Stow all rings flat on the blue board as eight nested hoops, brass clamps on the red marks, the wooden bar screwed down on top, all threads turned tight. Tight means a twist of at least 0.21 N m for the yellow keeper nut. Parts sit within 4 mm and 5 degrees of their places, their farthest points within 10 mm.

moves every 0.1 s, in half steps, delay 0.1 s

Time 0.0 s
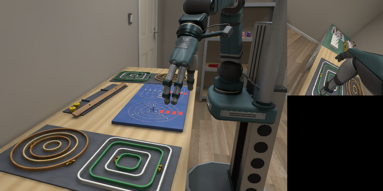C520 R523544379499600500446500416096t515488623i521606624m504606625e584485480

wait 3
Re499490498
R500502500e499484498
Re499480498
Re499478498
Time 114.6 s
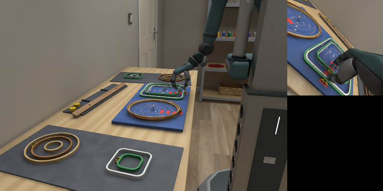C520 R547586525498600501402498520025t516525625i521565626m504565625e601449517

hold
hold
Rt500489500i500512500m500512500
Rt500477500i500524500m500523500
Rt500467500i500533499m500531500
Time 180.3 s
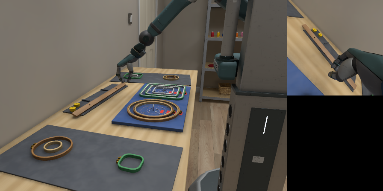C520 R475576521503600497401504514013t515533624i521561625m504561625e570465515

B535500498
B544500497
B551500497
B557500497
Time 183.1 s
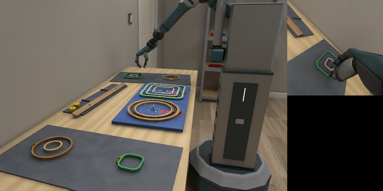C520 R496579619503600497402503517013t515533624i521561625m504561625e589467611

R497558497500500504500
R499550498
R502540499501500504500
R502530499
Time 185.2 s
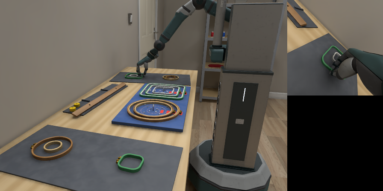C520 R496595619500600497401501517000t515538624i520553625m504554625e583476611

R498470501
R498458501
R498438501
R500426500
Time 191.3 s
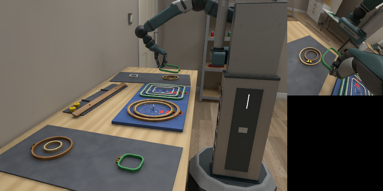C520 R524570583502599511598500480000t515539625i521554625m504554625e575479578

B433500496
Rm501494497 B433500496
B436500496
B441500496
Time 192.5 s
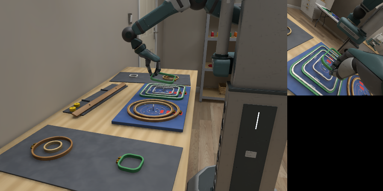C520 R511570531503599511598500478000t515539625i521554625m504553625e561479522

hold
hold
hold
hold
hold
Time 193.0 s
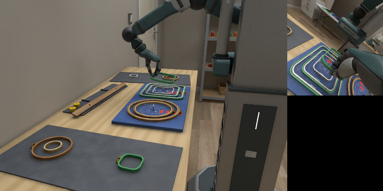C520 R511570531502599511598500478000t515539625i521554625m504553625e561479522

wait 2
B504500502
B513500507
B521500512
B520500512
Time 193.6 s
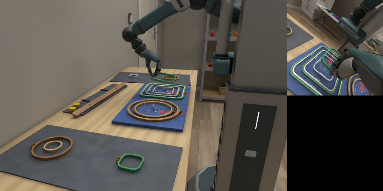C520 R511570532502599511598500479000t515539625i521554625m504553625e561479524

B510500507
hold
hold
Rt500515495
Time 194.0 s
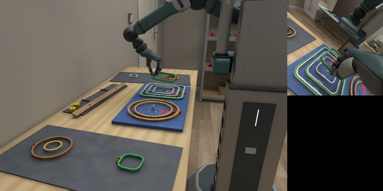C520 R512570535502599511598500481000t515539625i521554625m504553625e562479528

hold
hold
hold
hold
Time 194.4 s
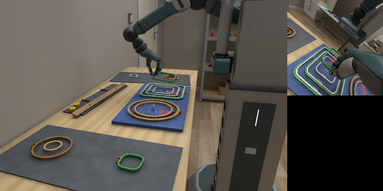C520 R512570535502599511598500481000t515539625i521554625m504553625e562479527

hold
hold
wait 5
R501512497
R501526497
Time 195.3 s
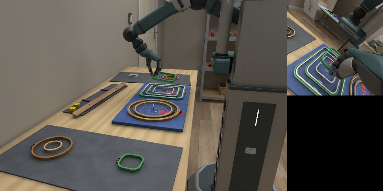C520 R512570535502599511598500481000t515539625i521554625m504553625e562479527

R504544499
R504556499
R504554499
R502546499
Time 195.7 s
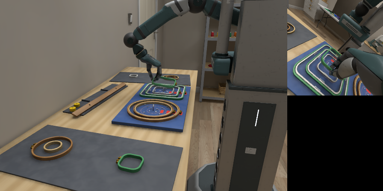C520 R513579535502599511598500481000t515539625i521554625m504553625e560484527

R498534501502502499500
R497530503501502497500
R497522503
R496516501t501512496i499491497m501495498
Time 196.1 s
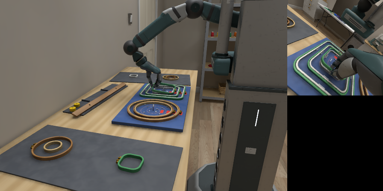C520 R512587535504599512598499480000t515539625i521554625m504553625e558490527

R498508501t500504499i500497499m500498499
Rt500499500i500501500m500501500
Rt500497500i500503500m500504501
Rt500495500i500505500m500506501
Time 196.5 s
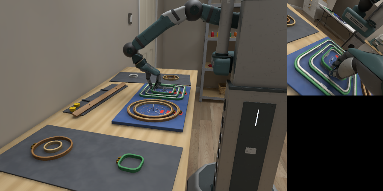C520 R512589535504599512598499480001t515537625i521554626m504553624e557492528

Rt500495499i500507499m500508501
Ri500505500m500509502
Rt500499500i500502500m500509502
R501498497m500502501
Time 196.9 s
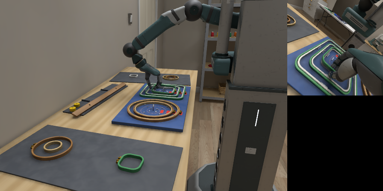C520 R512589535504599511598499480013t515532624i521561625m504560625e557492528

R502488499m500498500
R502478499
R512480498
R525488492499498498500
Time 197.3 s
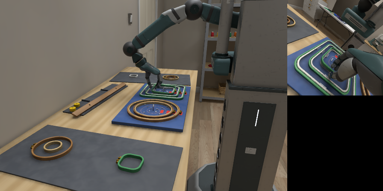C520 R512588535504599512598499480014t515532625i521561625m504562626e558490528

R547492488499496498500
R561496485500496500500
R555496487500496500500
R538498492
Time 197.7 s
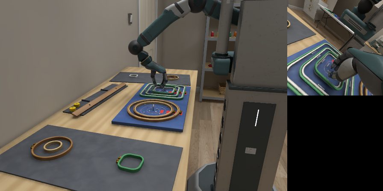C520 R521586533504599511598498482014t515532625i521561625m504561625e561481526

R518500497
hold
hold
hold
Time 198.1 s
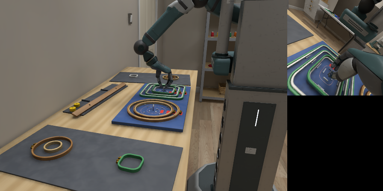C520 R526585532504599511599498483013t515532625i521561625m504561625e563477525

Rt500496501i500507502m500503501
Rt500482502i501521503m500514502
Rt500467501i500534501m500524503
Rt501463498i500533498m500536500
Rt501472496i500524496m500527499
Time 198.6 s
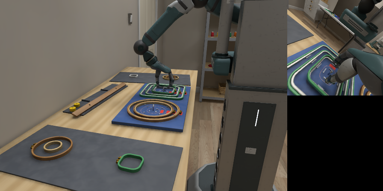C520 R526585532504599511599498483060t515509627i521588628m504579628e563477526

Rm500521497
Rt500494498
hold
Rt500501500i500499500m500500499
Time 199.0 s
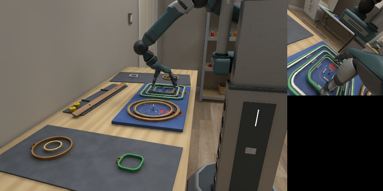C520 R526585532504599511599498483096t516488623i521605624m504606626e563477525

R500506500t500501500i499500500m500499500
R500512500
R500514500i500501500
R500516500
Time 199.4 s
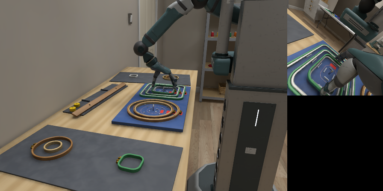C520 R526587532504599511599498483096t516489623i521605624m504605625e563478526

R500516500
R500518500
Rt500501500
Rt499501500
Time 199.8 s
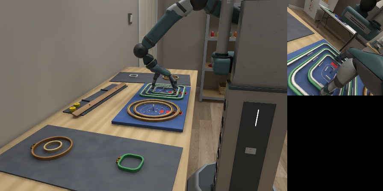C520 R526589532504599511599498483096t516488623i521605624m504606625e562480526

R502506499
Rt499502500
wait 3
Rt500503501m501498501
Rt501505501
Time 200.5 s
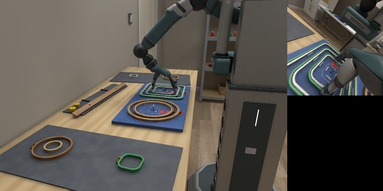C520 R526589532504599511598497483096t515491623i521605624m503606625e562480526

hold
Rt501504501
R500502496t501501501i500501500
R502494495
R503480497m501499501
R501462497t500498500m500501500
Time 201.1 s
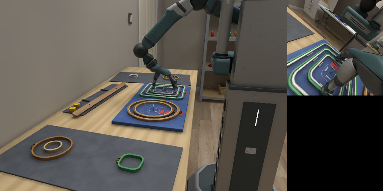C520 R526589532504599511599498483096t516493624i521606624m504605626e562480526

R499448498t499513501i500487501m500492499
R500440500i500484501m500489499
R500444500t499512500i500487500m500489499
R500458500t500508499i500489500m500488500
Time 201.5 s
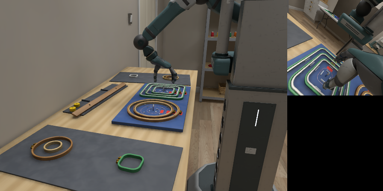C520 R526579532504599511599498483079t515502625i521594626m504598625e565473525

R500476500t500510499i500487500m500488500
R502490499t500513500i500487500m500488500
Rt500512500i500488500m500488500
R500500500t500510500i500488500m500488500
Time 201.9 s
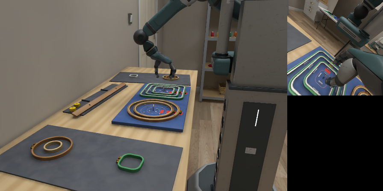C520 R526573532504599511599498483048t515516624i521577625m505582625e568470525

Rt500509500i500488500m500488500
Rt500509500i500489500m500488500
Rt500510500i500495500m500489500
Rt500504500i500496500m500495500
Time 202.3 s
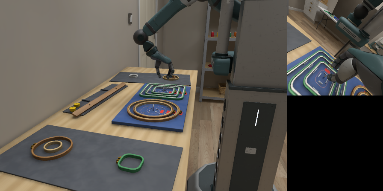C520 R526573532504599511599498483023t515527625i521563626m505567625e567470525

Rt500504500m500496500
Rt500502499i500496499m500499500
R502500506504506505500t500502500i500499500m499498500
R503500514509516507500i500501500
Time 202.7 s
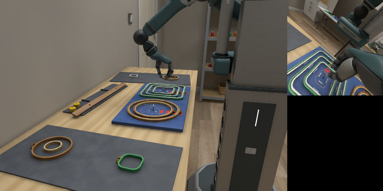C520 R526573532504599511599498483014t515532624i521560625m505562625e567470525

R506500526518530512500m500499500
R507502534525540516500i500501500
R507502536526546518500
R508502538526548518500
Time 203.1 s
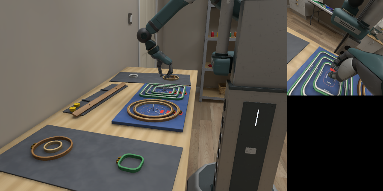C520 R527573538498597526591512460013t515533625i521561625m504561625e570466528

R508502538524550518500
R510502537524550518500
R510502537522552517500
R509502535520552518500
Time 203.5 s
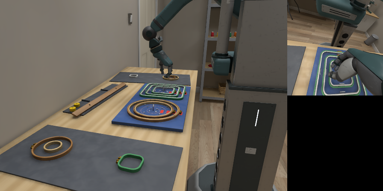C520 R528573547498590543568533434013t515533625i521561625m504561625e574461532

R509502535519552516500
R510502537517552517500
R510502537515554518500
R512502536515554516500
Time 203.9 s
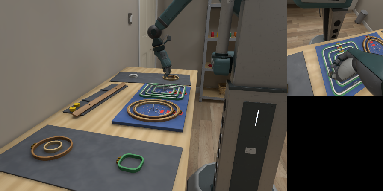C520 R531574555507584554533549420013t515533625i521561625m504561625e578458535

R512502536513554516500
R512502536513554516500
R512500536511554517500
R514502535508554516500
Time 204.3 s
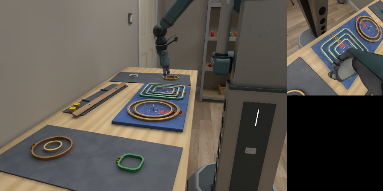C520 R533574563520580557493559419013t515533625i521561625m504561625e583455539

R514502535508554516500
R514500535507554519500
R516500535507554519500
R516500535505554518500
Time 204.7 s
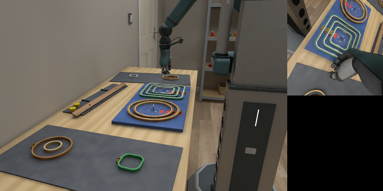C520 R536575570530580552459560432013t515533625i521561625m504561625e587452543

R516502537505554518500
R518500536503554520500
R520498535503554520500
R520500535502554521500
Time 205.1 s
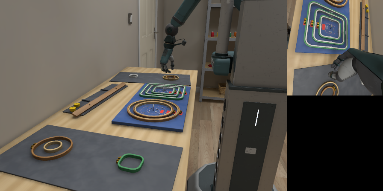C520 R541575578539584538424553461013t515533625i521561625m504561625e592449546

R521500537502554521500
R523500536500554522500
R524500536500552522500
R526500535500552522500
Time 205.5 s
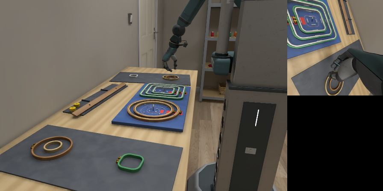C520 R545575585537590523408539496013t515533625i521561625m504561625e597447549

R526500535498552522500
R528500534499552524500
R528500534499552526500
R530500533497552527500
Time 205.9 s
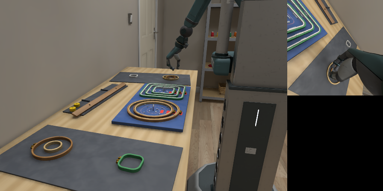C520 R550575592527596508408523532013t515533625i521561625m504561625e602445551

R532500533497550527500
R531500531497548527500
R527500526496540523500
R520502518498528516500
